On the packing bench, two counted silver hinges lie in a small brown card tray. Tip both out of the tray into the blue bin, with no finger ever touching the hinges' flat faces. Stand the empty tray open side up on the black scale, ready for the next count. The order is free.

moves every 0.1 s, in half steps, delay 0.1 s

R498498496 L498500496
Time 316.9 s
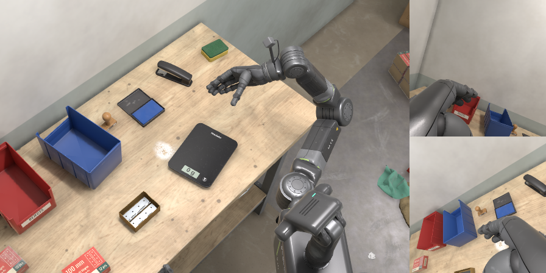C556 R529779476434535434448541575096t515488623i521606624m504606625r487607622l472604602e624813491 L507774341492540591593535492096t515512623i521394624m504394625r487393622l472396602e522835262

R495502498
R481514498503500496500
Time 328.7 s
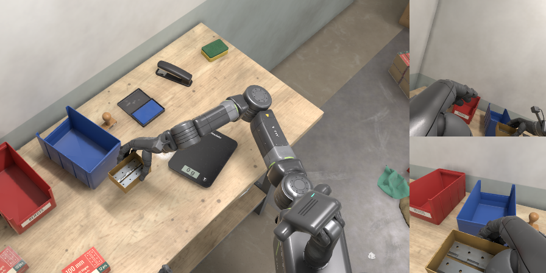C556 R463830444465582455421500561072t515502625i521589626m504588626r488588621l472586609e559816496 L507774341492540591593535492096t515512623i521394624m504394625r487393622l472396602e522835261

R460468593501494502500
R458472594503492501500
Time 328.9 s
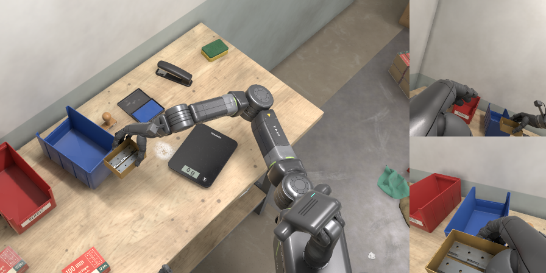C556 R457825456466582454419500559072t515502625i521589626m504588626r488588621l472586609e560814497 L507774341492540591593535492096t515512623i521394624m504394625r487393622l472396602e522835261

R457476595505490497500
R454476594511490494500
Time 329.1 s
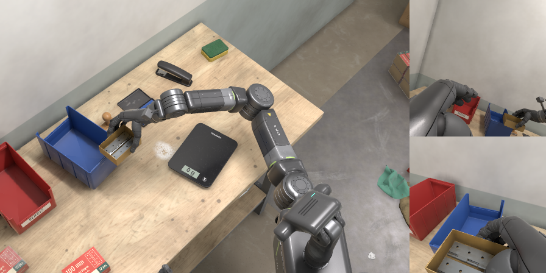C556 R454823464467582453418500557072t515502625i521589626m504588626r488588621l472586609e559814496 L507774341492540591593535492096t515512623i521394624m504394625r487393622l472396602e522835261

R453478587516490492500
R452478581523490488500
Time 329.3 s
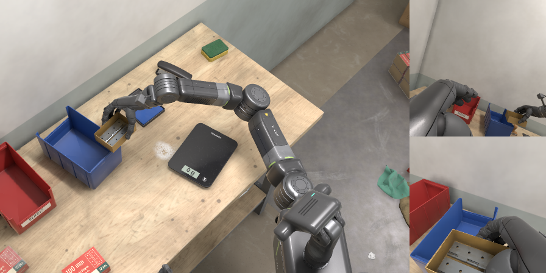C556 R448821476472585456415500553072t515502625i521589626m504588626r488588621l472586609e552812493 L507774341492540591593535492096t515512623i521394624m504394625r487393622l472396602e522835261

R454480571527490484500
R461482554531490482500
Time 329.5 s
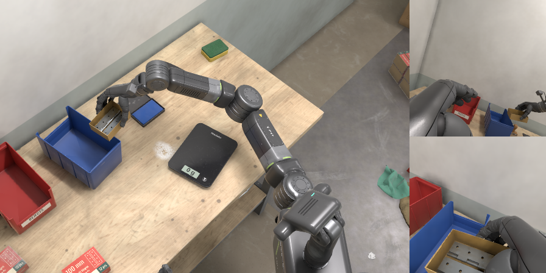C556 R443819485479590462413500549072t515502625i521589626m504588626r488588621l472586609e544809489 L507774341492540591593535492096t515512623i521394624m504394625r487393622l472396602e522835261

R467484535534490483500
R473484521535492484500
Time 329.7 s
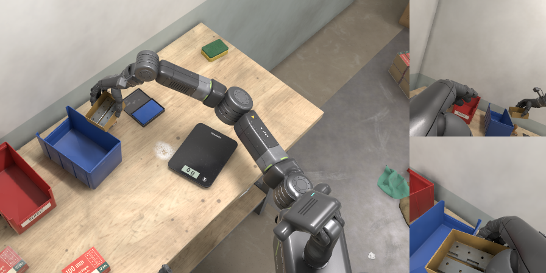C556 R439819490485593468411501546072t515502625i521589626m504588626r488588621l472586609e540807486 L507774341492540591593535492096t515512623i521394624m504394625r487393622l472396602e522835261

R477486512535494484500
R481488503533494485500
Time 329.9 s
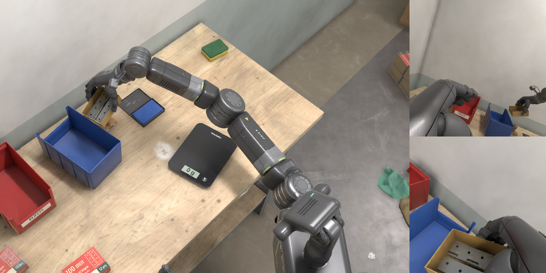C556 R436817494493598482410501543072t515502625i521589626m504588626r488588621l472586609e531801477 L507774341492540591593535492096t515512623i521394624m504394625r487393622l472396602e522835261

R487488496530496484500
R491488491525496487500
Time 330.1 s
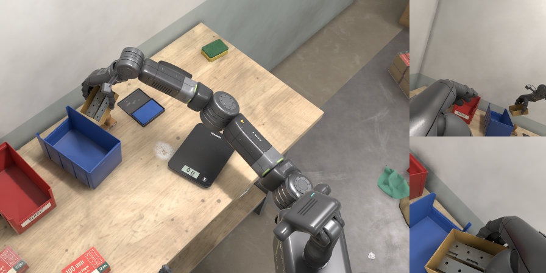C556 R434817494499600493409502541072t515502625i521589626m504588626r488588621l472586609e527798472 L507774341492540591593535492096t515512623i521394624m504394625r487393622l472396602e522835261

R495490491519498493500
R500494496510498497500
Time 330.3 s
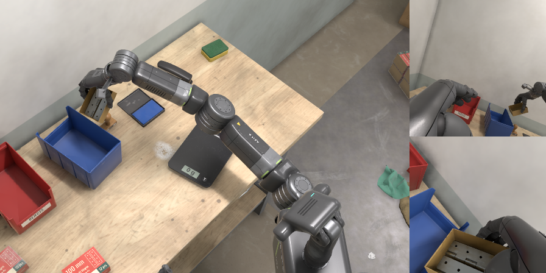C556 R433816494503600501408502540072t515502625i521589626m504588626r488588621l472586609e525797469 L507774341492540591593535492096t515512623i521394624m504394625r487393622l472396602e522835261

hold
hold
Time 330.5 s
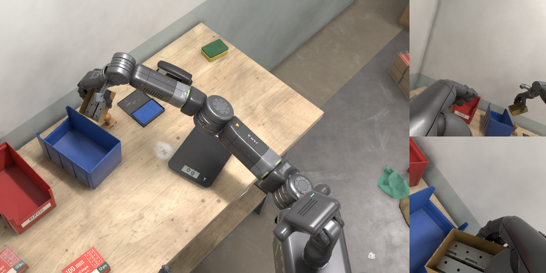C556 R433816494504600504408502540072t515502625i521589626m504588626r488588621l472586609e525797469 L507774341492540591593535492096t515512623i521394624m504394625r487393622l472396602e522835261

hold
hold
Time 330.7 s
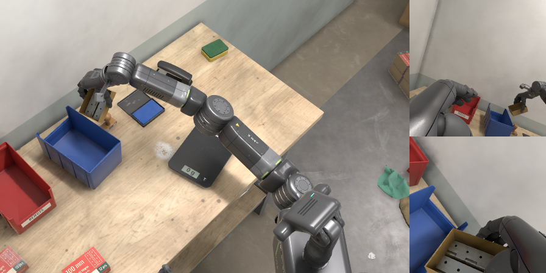C556 R433816494504600504408502540072t515502625i521589626m504588626r488588621l472586609e525797469 L507774341492540591593535492096t515512623i521394624m504394625r487393622l472396602e522835261

hold
R502496495
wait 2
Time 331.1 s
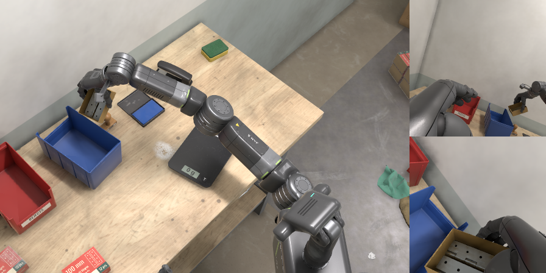C556 R433816494504600503408502540072t515502625i521589626m504588626r488588621l472586609e524797469 L507774341492540591593535492096t515512623i521394624m504394625r487393622l472396602e522835261

hold
R500492491511500494500
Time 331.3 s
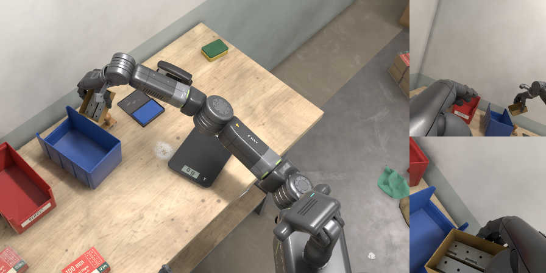C556 R433816494504600504408502540072t515502625i521589626m504588626r488588621l472586609e524797469 L507774341492540591593535492096t515512623i521394624m504394625r487393622l472396602e522835261

R496490484520498492500
R494488476528496488500e487484471
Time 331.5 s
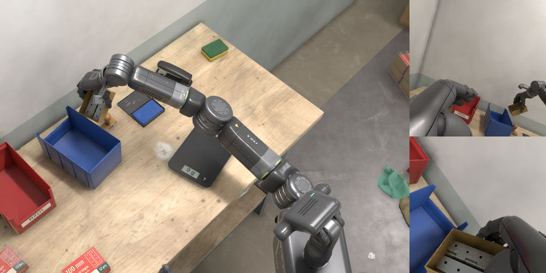C556 R432816493507599510408502539072t515502625i521589626m504588626r488588621l472586609e523796467 L507774341492540591593535492096t515512623i521394624m504394625r487393622l472396602e522835261

R494492476531496486500
R494492476533496485500
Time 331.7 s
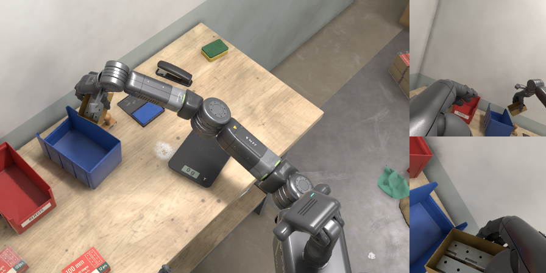C556 R431815491510598519408502539072t515502625i521589626m504588626r488588621l472586609e522795465 L507774341492540591593535492096t515512623i521394624m504394625r487393622l472396602e522835261

R493494477533496485500t499508501m501496499r500499500l500499500
R493496477536496486500
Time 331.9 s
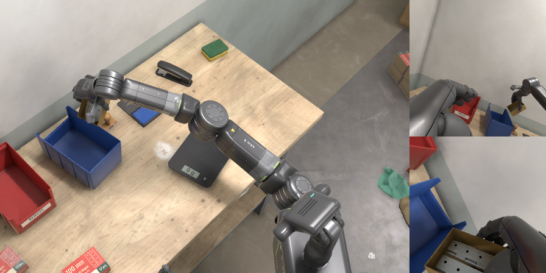C556 R430815489516593533407503537072t515502625i521589626m504588626r488587621l472586609e519793460 L507774341492540591593535492096t515512623i521394624m504394625r487393622l472396602e522835261

R494500476536498486500
R496500475536498486500
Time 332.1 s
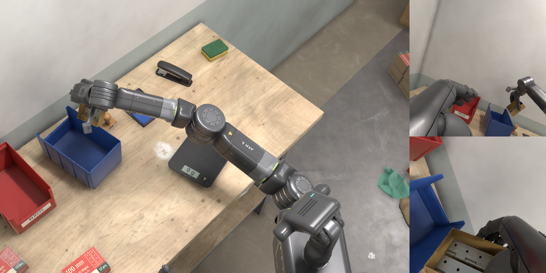C556 R430815487521587545407503537072t515502625i521589626m504588625r488587621l472585609e517794457 L507774341492540591593535492096t515512623i521394624m504394625r487393622l472396602e522835261

R494502476533498485500
R494504476533498485500
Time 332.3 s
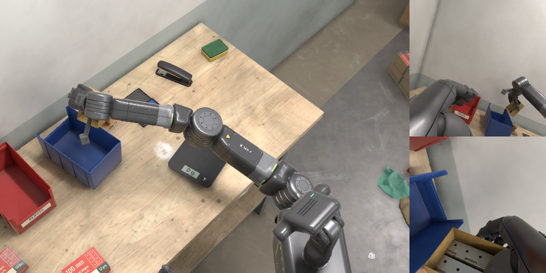C556 R429815485525579556407503537072t515502625i521589626m504588625r488587621l472585609e515794454 L507774341492540591593535492096t515512623i521394624m504394625r487393622l472396602e522835261

R494506476533500485500
R494506476534500487500
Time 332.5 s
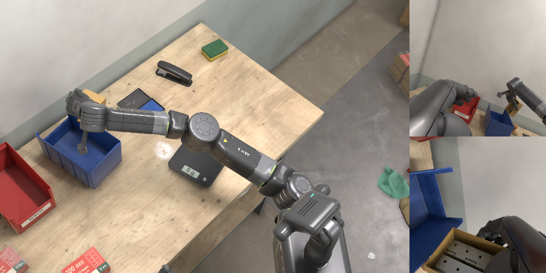C556 R428815483529571565407504537072t515502625i521589626m504588625r488587621l472585609e513795450 L507774341492540591593535492096t515512623i521394624m504394625r487393622l472396602e522835261

R494510476536500486500
R495512478536500486500
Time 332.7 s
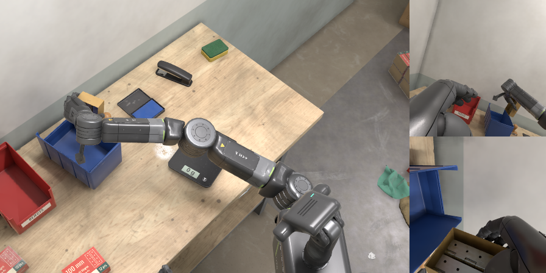C556 R427816481532560573407504537072t515502625i521589626m504588625r488587621l472585609e511797447 L507774340492540591593535492096t515512623i521394624m504394625r487393622l472396602e522835261

R495510478534500487500
R496512479534500487500
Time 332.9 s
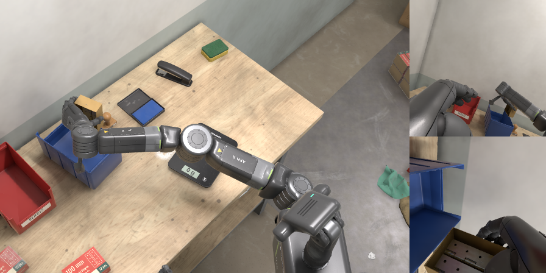C556 R426817479535549580408504538072t516502625i521589626m504588625r488587621l472585609e509799443 L507774340492540591593535492096t515512623i521394624m504394625r487393622l472396602e522835261

R497514481533500485500
R497516481533500485500
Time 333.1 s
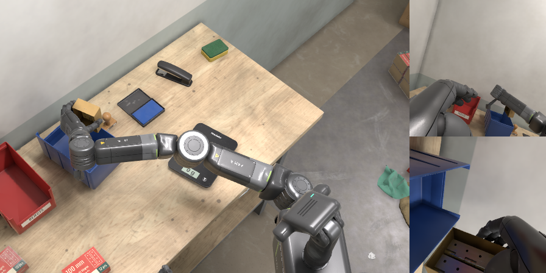C556 R426819477537537585408504538072t516502625i521589626m504588625r488587621l472585609e508802439 L507774340492540591593535492096t515512623i521394624m504394625r487393622l472396602e522835261

R496514484532500488500
R498512488527500491500
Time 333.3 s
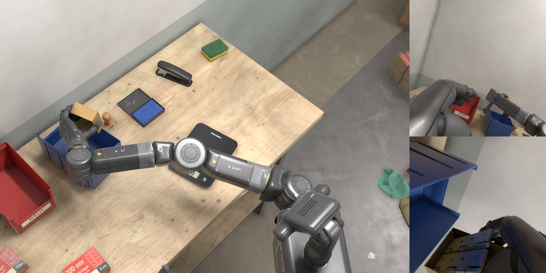C556 R425820476539525589408504539072t515502625i521589626m504588625r488587621l472585609e506805436 L507774340492540591593535492096t515512623i521394624m504394625r487393622l472396602e522835261

R500512491522500491500
hold
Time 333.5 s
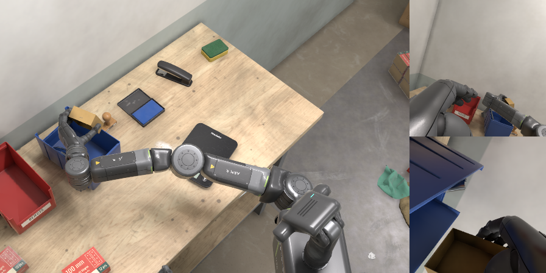C556 R425821475539518590408503539072t515502625i521589626m504588625r488587621l472585609e506806435 L507774340492540591593535492096t515512623i521394624m504394625r487393622l472396602e522835261

R502502499504500498500
hold
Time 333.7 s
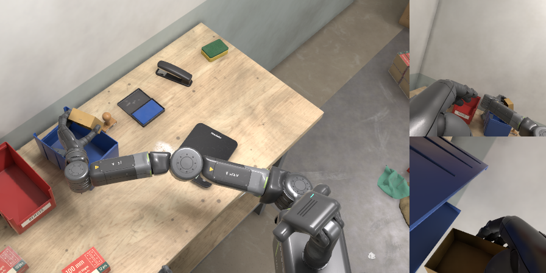C556 R425821475540514591408503539072t515502625i521589626m504588625r488587621l472585609e505808433 L507774340492540591593535492096t515512623i521394624m504394625r487393622l472396602e522835261

hold
R504498500
